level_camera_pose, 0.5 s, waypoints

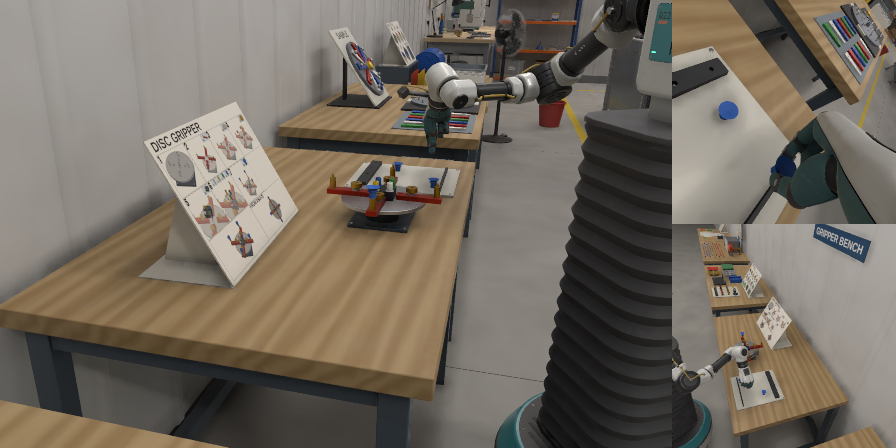R 279 416 1672, 7 99 -10, 0 10 99, 1, tips 16 36 124, 16 59 125, 7 45 63, -10 43 56, -22 42 51. Base. Camera 1327, 0 36 93, 100 -1 0
R570604668507599490500510599001t500500500i500500500m500500500r500500500l500500500 B500500500

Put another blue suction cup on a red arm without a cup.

R569595639529593479449534579000t502510497i501492497
